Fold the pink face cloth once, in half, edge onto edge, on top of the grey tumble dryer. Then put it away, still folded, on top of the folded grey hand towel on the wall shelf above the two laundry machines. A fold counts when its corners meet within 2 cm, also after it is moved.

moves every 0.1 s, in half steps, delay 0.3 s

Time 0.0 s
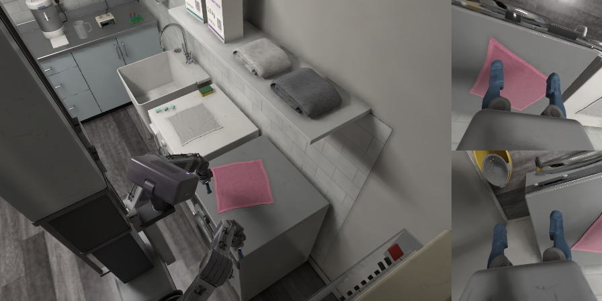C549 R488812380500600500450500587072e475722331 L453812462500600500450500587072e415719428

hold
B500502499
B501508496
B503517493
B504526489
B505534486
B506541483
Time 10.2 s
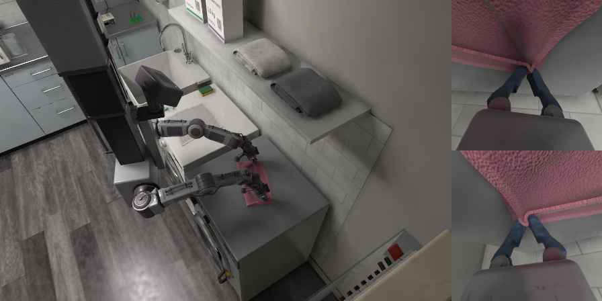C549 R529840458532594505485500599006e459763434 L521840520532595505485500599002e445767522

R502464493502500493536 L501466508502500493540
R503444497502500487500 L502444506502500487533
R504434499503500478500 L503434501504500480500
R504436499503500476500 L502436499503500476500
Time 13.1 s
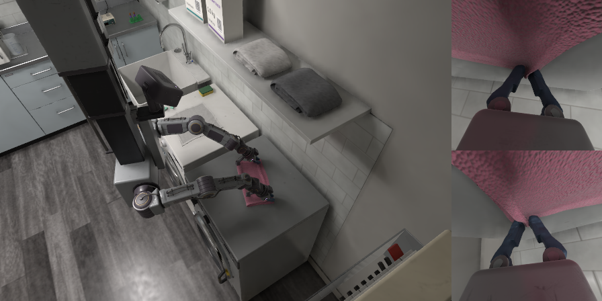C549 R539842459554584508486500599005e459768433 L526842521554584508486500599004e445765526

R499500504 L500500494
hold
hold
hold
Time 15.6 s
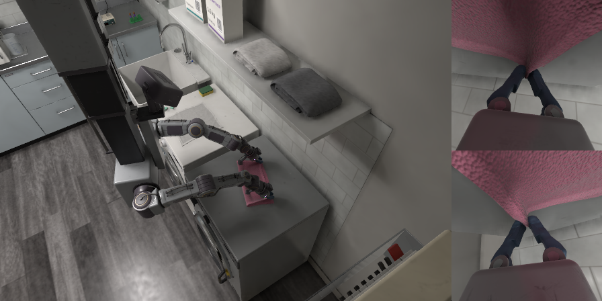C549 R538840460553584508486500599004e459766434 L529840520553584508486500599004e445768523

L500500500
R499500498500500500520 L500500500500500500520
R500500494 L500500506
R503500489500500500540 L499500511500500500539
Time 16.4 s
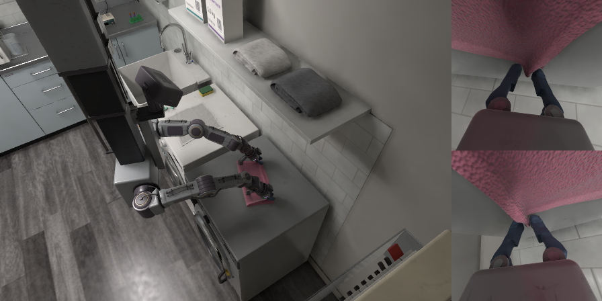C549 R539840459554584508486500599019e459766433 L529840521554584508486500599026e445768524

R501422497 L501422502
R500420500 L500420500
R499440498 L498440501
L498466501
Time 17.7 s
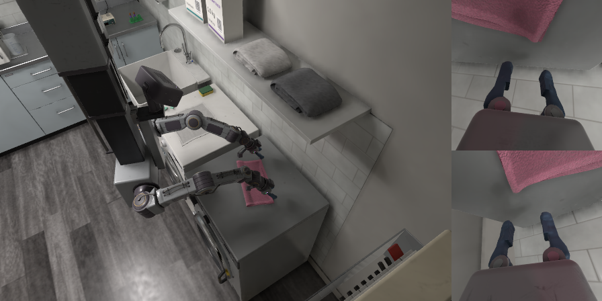C549 R539828457553584509486498599048e459755429 L529828522554584506486502599051e444757527

R496564499 L496564499
R498540501 L497542499
R499526503502500499486 L499526498498500501486
R498512507 L502512493
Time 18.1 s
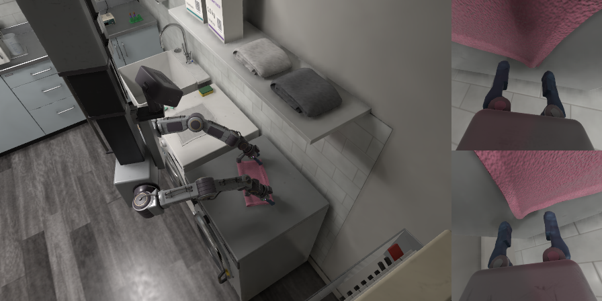C549 R537840457551585515485492599054e460763427 L527840522554584501485508599054e445765530

R498506513500500500474 L502506487500500500473
R497504518 L503504482
R495504518500500500490 L503504476500500500462
R497504516500500500490 L503504476
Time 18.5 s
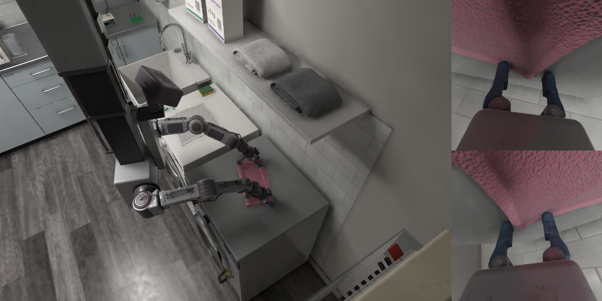C549 R537843458552584515485491598041e460765428 L527843521554584501485509598051e445767529

R495504518500500500490 L501504479500500500490
R495504523500500500490 L500504481500500500490
R493504523498500501490 L501504483501500502492
R495504516498500501490 L499504485501500502493
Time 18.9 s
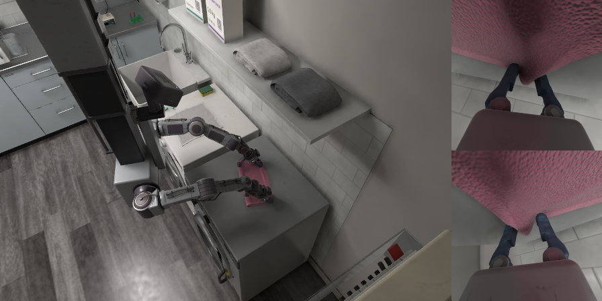C549 R536843461552584516485491598030e460766430 L528843517554584501485509598016e445768526

R496504508498500501490 L499504490501500502494
R497504503500500500490
R496504501500500500492 L497504499
R497504499498500501494
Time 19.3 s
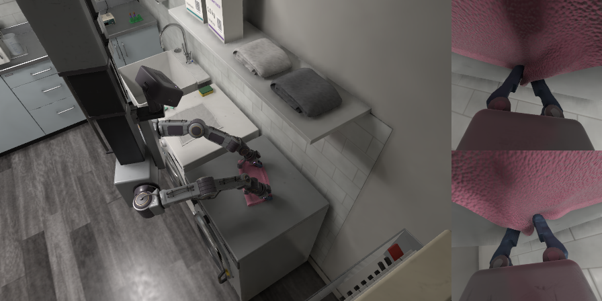C549 R536843464552584516485491598016e460767432 L528843515553584501485509598007e445769524

R497504499498500501495
hold
hold
hold
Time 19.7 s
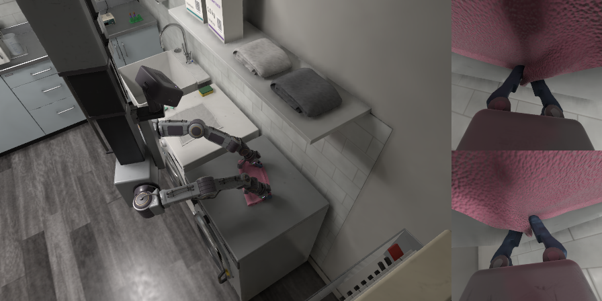C549 R536843464552584516485491598007e459767432 L528843515553584501485509598007e445769524

R492486494494500500500 L493486498507500502500
R485466492487500500500 L485466499513500502500
R472434492485500499500 L472434497515500501500
R460406492485500499500 L456406495513500502500
R442390489 L441390494509500501500
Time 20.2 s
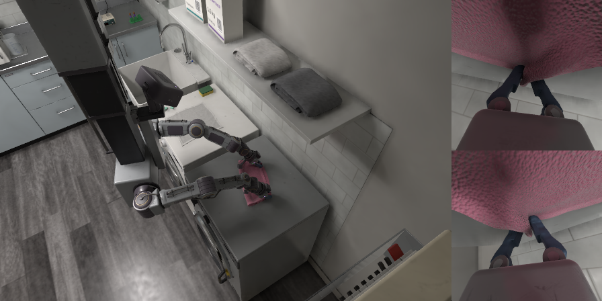C549 R535842464552584514485492599007e459764432 L528842515553585502485507599007e445767524

R429386487 L428386492e463372535
R420388486e458378455 L419388489
R417390485 L416388487
R418388487499500498500 L418386487502502499500
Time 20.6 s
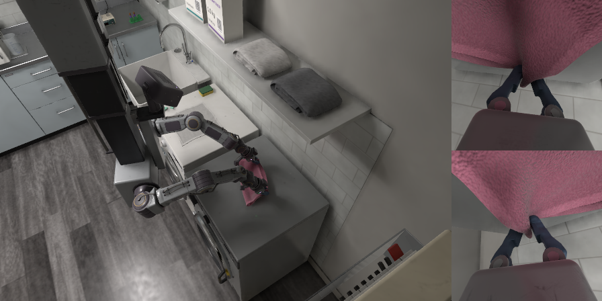C549 R529828463553584509485499599007e456746430 L521828514553584507485501599007e442748527

R420386488 L422384487
R423384489499500498500 L425382489501500497500
R425382490499500498500 L425382490
R429380487 L427382490501500497500
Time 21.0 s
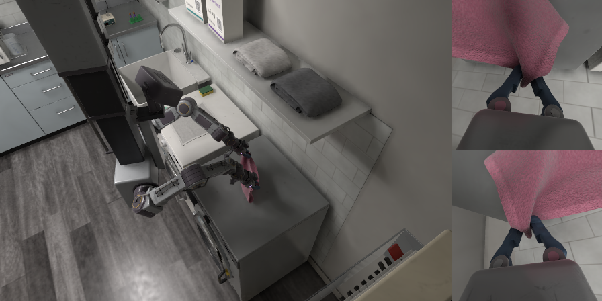C549 R516811461554584509485499599007e448729422 L508811512553584508485500599007e432731532

R429380489499500498500 L429380489
R434378490499500498500 L434378490501500497500
R438376491499500498500 L438376491
R444372491499500496500e422458468 L445372493501498497500
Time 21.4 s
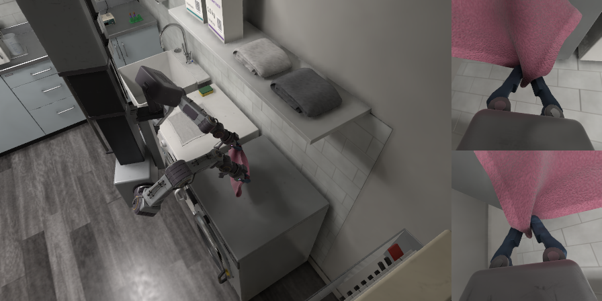C549 R504792459555583509485499599007e435716416 L497792511555583508485500599007e420718535

R453370492499500496500e438472465 L451368493501500497500e427462503
R460366494501500496500e457482465 L458366495501500496500e443474506
R465366495501500496500e472490473 L465364495501500496500e461484509
R469364495500500494500e481494485 L469364495502500493500e475490500
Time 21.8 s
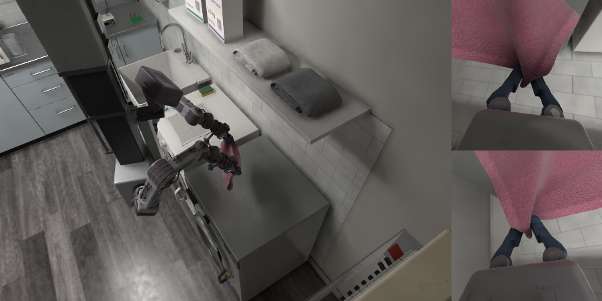C549 R495772457556582509485500599007e423709410 L487772509556582508485500599007e407710536

R473364496e484494503 L473364496e475488483
R480374496501500496500e481492519 L480374496501500496500
R485392499e476490529 L484392497501500496500
R489426499 L491426497
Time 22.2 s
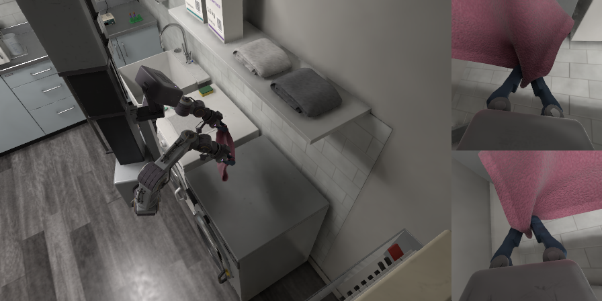C549 R489751457559580509485500599007e419708407 L482751508559580509485500599007e401708536

R494460500499500498500 L496458499
hold
R500494500 L500494500
hold
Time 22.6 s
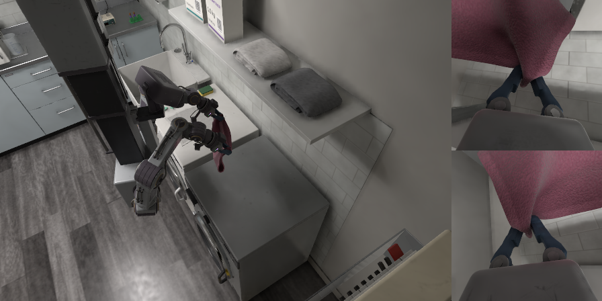C549 R487735456560579510485499599007e416706410 L479735508561579509486500599007e398706531

hold
hold
hold
R500496500 L500496500
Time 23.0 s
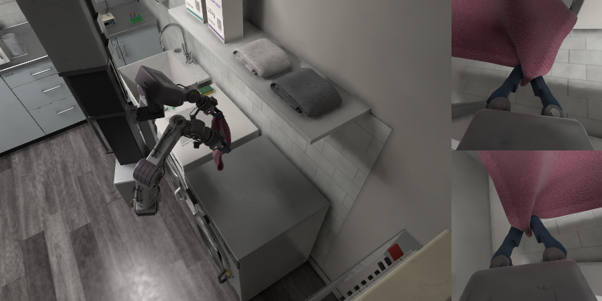C549 R487734456561579510485500599007e416706411 L479734508561579509485500599007e398706531

R500490500e500490500 L500490500e499490498
R500480500e500480500 L500480500e500480500
R500470500e502468499 L500470500e500468500
R500462500e502460499 L500462500e500460500
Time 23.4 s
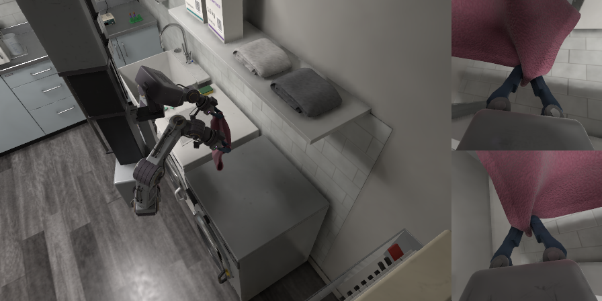C549 R487734456561579510485500599007e415706411 L479734508561579509485500599007e398706531

R500452500e500452500 L500454500e500452500
R500444500e499446503 L500444500e499446498
R500436500e497442505 L500436500e500442494
R500434500e496442508 L500432500e499442492
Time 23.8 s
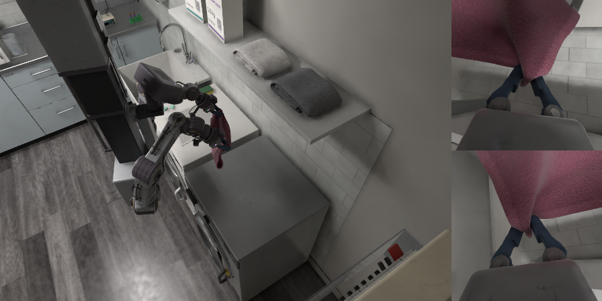C549 R487729456561579510485500599007e416700411 L479729508561579509485500599007e398700531

R500438500e497442505 L500436500e500444494
R500438500e499444503 L500440500e499444496
R500442500e501444502 L500442500e499444498
R500444500e500444500 L500444500e500444500
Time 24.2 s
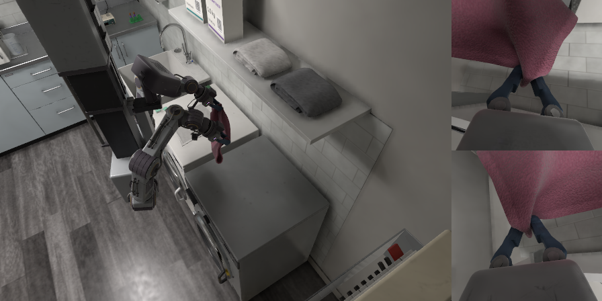C549 R487719456561579510485500599007e415691412 L479719508561579509485500599007e397691530

R502446499e500444500 L500444500e500444500
R502444499e500444500 L501444502e499444498
R500444500e500444500 L501444502e500444500
R500446500e499444498 L500446500e500444500
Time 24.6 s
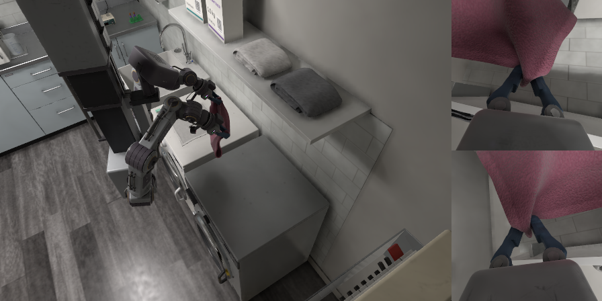C549 R487710456561579510485500599007e415682412 L479709508561579509485500599007e397682529

R500444500e500444500 L500444500e500444500
R500444500e500444500 L500444500e500444500
R500444500e500444500 L500444500e500444500
R500446500e499444498 L500446500e500444500
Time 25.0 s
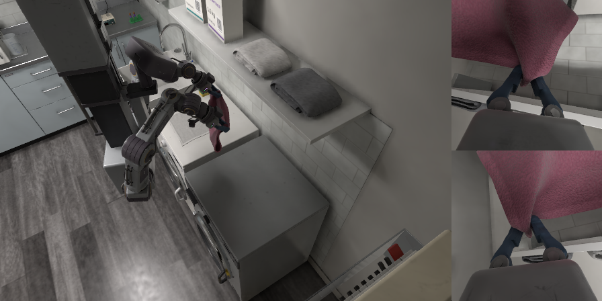C549 R487701456561579510485500599007e415673412 L479701508561579509485500599007e397673530

R500444500e498444501 L500444500e499444498
R499444498e498444501 L500444500e499444498
R500444500e500444500 L500444500e499444498
R500446500e502444499 L500446500e500444500
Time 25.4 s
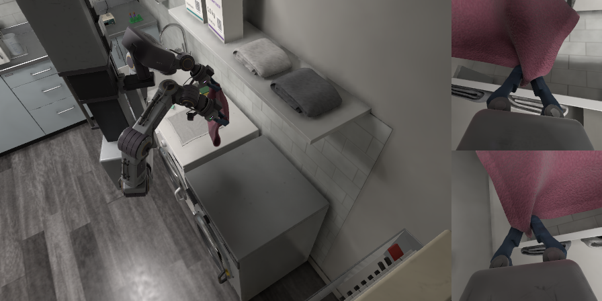C549 R487692456561579510485500599007e415665412 L479692508561579509485500599007e397664530

R500444500e500444500 L500444500e502444499
R500444500e500444500 L500444500e502444499
R500442500e498444501 L500442500e501444497
R500444500e500444500 L500444500e500444500
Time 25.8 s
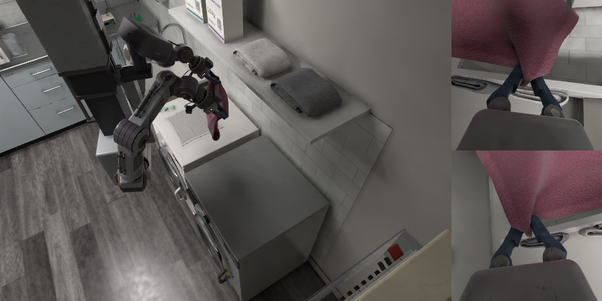C549 R487683456561579510485500599007e415656412 L479683508561579509485500599007e397656529

R500444500e500444500 L500444500e500444500
R500444500e500444500 L500444500e500444500
R500444500e500444500 L500444500e500444500
R500446500e500444500 L500446500e500444500
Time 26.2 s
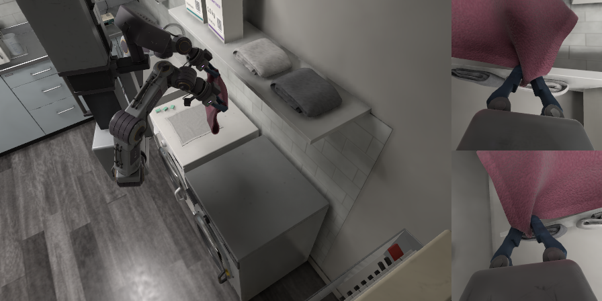C549 R487674456561579510485500599007e415647412 L479674508561579509485500599007e397647529

R500444500e500444500 L500444500e500444500
R500444500e500444500 L500444500e500444500
R500442500e500444500 L500442500e499444498
R500444500e500444500 L500444500e500444500
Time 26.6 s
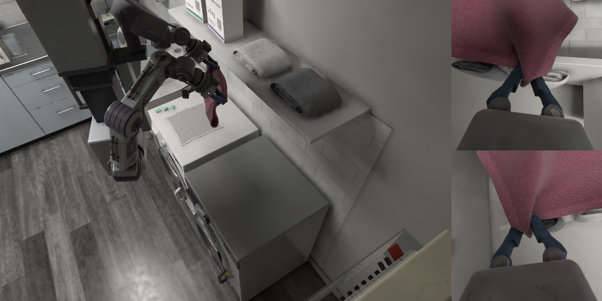C549 R487665456561579510485500599007e415638412 L479665508561579509485500599007e397638530

R500446500e500444500 L500446500e500444500
R500448500e499444498 L500448500e501444502
R500450500e501444496 L500452500e501444504
R500456500e504446492 L500458500e502446508
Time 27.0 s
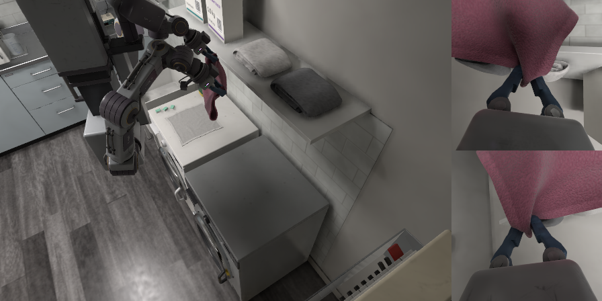C549 R487656456561579510485500599007e415629412 L479656508561579509485500599007e397629529

R500466500e504456492 L500466500e502456506
R500476500e503470495 L500476500e501470504
hold
hold
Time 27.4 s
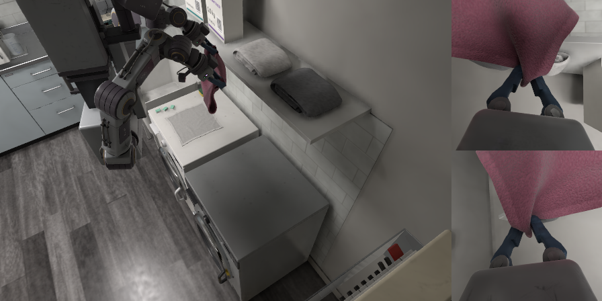C549 R487649456561579510485500599007e416621411 L479649508561579509485500599007e398620531

hold
hold
B501498501
B504492506
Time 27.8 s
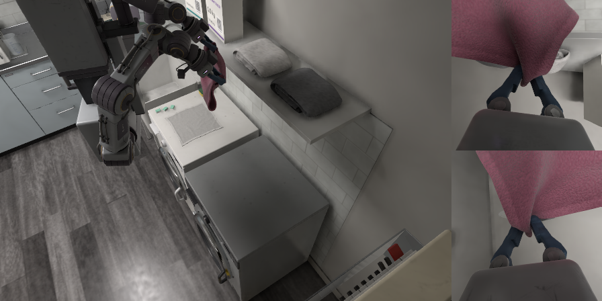C549 R487647456561579510485500599007e416619411 L479647508561579509485500599007e398619531

L500498500 B508482512
B513472519
B518463525
B522456530
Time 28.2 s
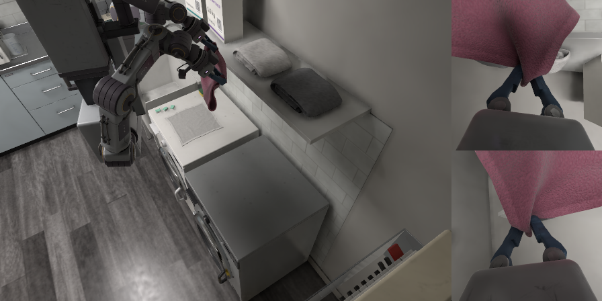C549 R489647455561579511483500599007e419619408 L481647506561579510484500599007e399619528

B525449534
B528445537
B530442540
B531440541
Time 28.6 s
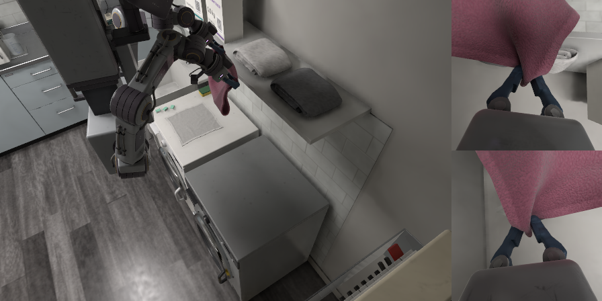C549 R502647448559579516475500597007e436619396 L489646499560579515475500597007e405619513

L500500500500498500500 B530440541
B529442540
R500500500 B528445538
B526450534
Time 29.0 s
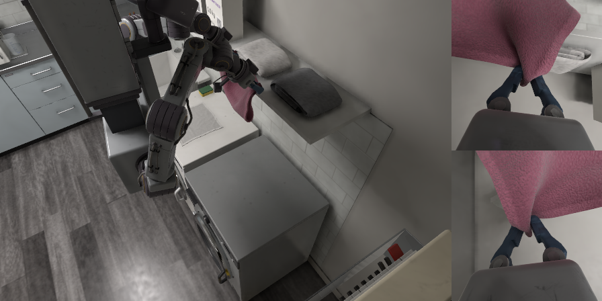C549 R521646440557579523463500593007e462619380 L502646489557579522464500593007e417619493

B522457530
B517464525
B513473519
B509482512
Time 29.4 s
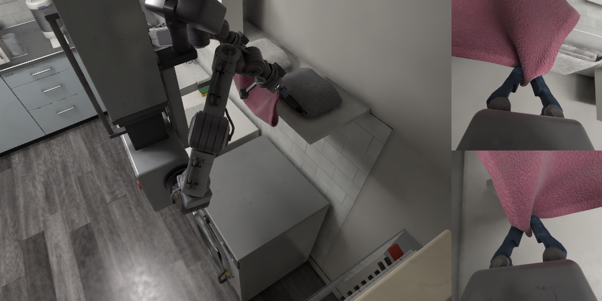C549 R538646436554579529454500589007e485619370 L514646482555579528454500589007e429619477

B504492505
hold
hold
hold
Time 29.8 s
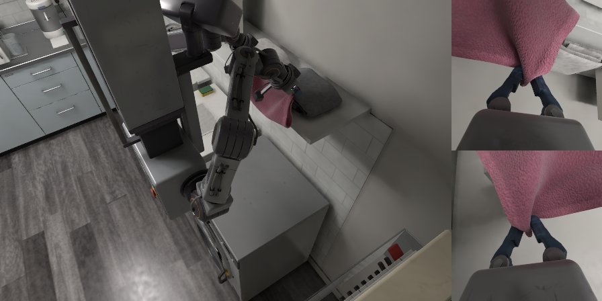C549 R545646434553579531450500587007e495619366 L519646480553579531450500587007e434619471

hold
hold
hold
hold
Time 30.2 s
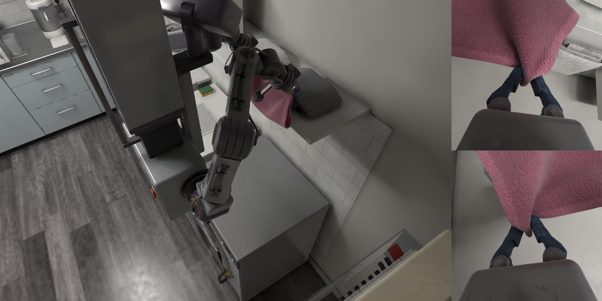C549 R544646435553579531450500587007e494619366 L518646480553579531450500587007e434619472

hold
hold
hold
R521500512 L521500512
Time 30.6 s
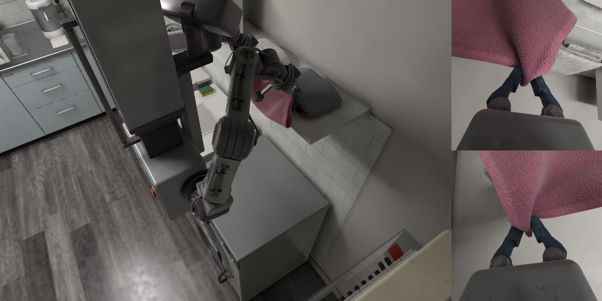C549 R544646434553579531450500587007e494619366 L518646480553579531450500587007e434619471

R545502528501500497500 L545502528501500497500
R574506546503500495500 L574506546503500497500
R594512558 L594512558504500494500
R607518564504500492500 L607518564504500494500
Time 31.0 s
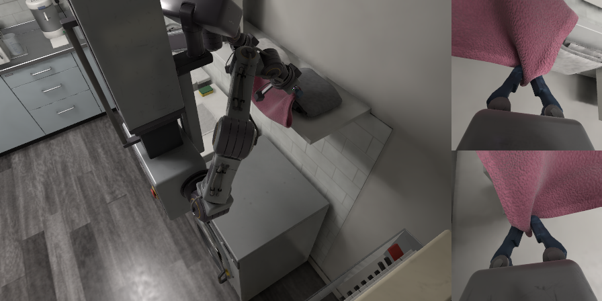C549 R547646436553579531450500587007e495619369 L521647481554579531450500587007e436619471

R611524565 L612524567504500492500
R611534563504498492500 L609534565504500492500
R608546562504498492500 L606546562
R603560559 L601560560504500494500
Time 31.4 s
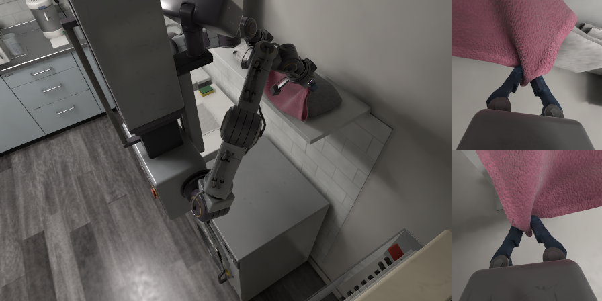C549 R562649445555577532450500587007e501624382 L536649491555577532450500587007e450624470

R596568557503500495500 L596568555
R581560548503500495500 L582560547503500495500
R565548538 L566548535
R547532527 L548532524
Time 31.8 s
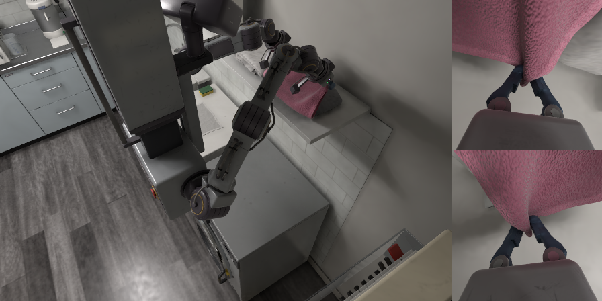C549 R579658455557576533450500587007e508635395 L552658500557576533450500587007e465636469

R532520521 L533520517
R519510513 L520510510
hold
hold
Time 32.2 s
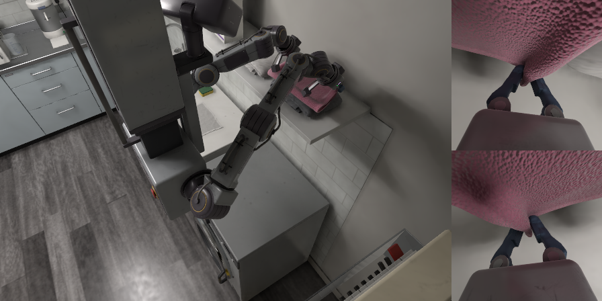C549 R587664460558575533450500587007e512645403 L561664505558575533450500587007e474647470

L503500501
hold
hold
R503500497500500500519 L497500505500500500519
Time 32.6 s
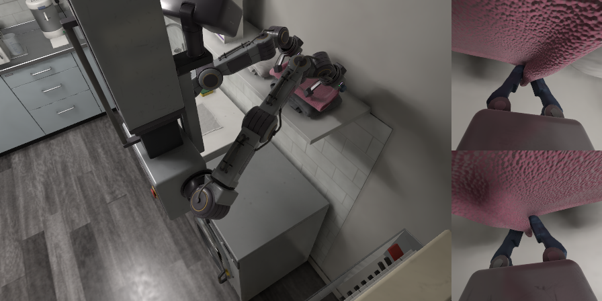C549 R588665460558574533450500587007e513647404 L563665506558574533450500587007e475649470

R505500490500500500540 L495500510500500500540
R510498484500500500540 L490498516500500500540
R509492482500500500540 L488492516500500500540
R497472478500500500540 L477474507500500500536e488482502
R480452471 L465452497e478466497
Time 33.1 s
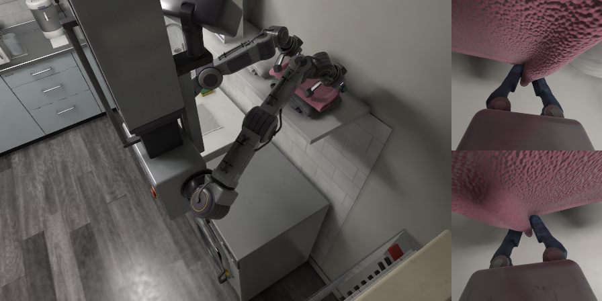C549 R589665459558574533451500587016e513647403 L562665507558574533450500587020e475649470

R457432457 L441432486
R439422442 L419422478
R434432437 L414432473
R436450439e474432420 L415448473501500502500
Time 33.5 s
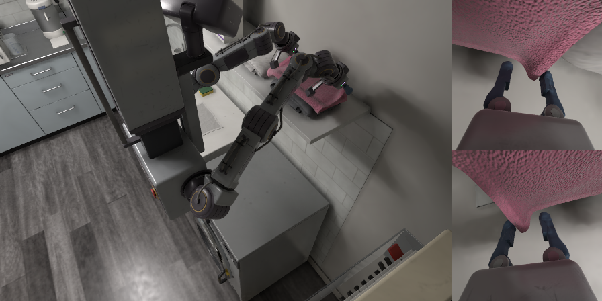C549 R587658455558574533451500587049e512641400 L557659507558574533450501587054e471644471

R440464444 L421464475
R442470443 L421470477
R431472430 L403474474
R418476415 L384476472
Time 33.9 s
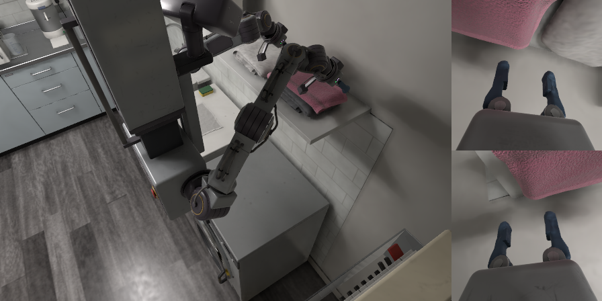C549 R577649446559574534450500587056e507629387 L544649504559574533450500587056e458630473

R414482410 L378480472
R420488416 L386486474
R445494440 L420494482e429488527
hold
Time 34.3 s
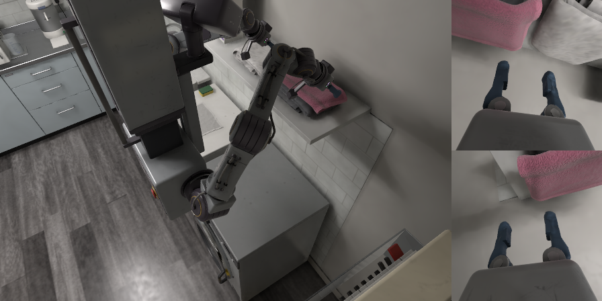C549 R566645434559574534450500587056e503622370 L528645500558574533450500587056e441622478

hold
hold
hold
hold
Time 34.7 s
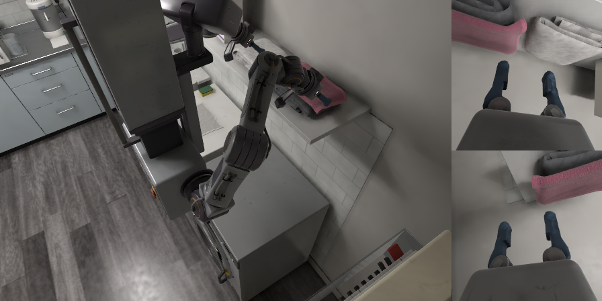C549 R559644426559574534450500587056e501621360 L518644497558574533450500587056e432621482

L500500500
hold
hold
hold
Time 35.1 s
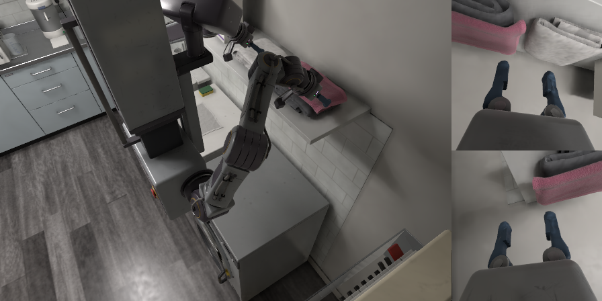C549 R559644426558574533450500587056e500621360 L518644497558574533450500587056e432621482

hold
hold
hold
hold
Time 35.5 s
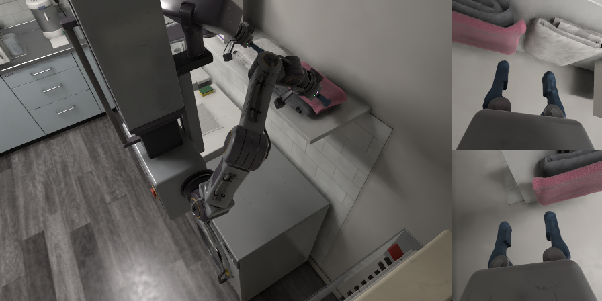C549 R559644426558574533450500587056e500621360 L518644497558574533450500587056e432621482

done
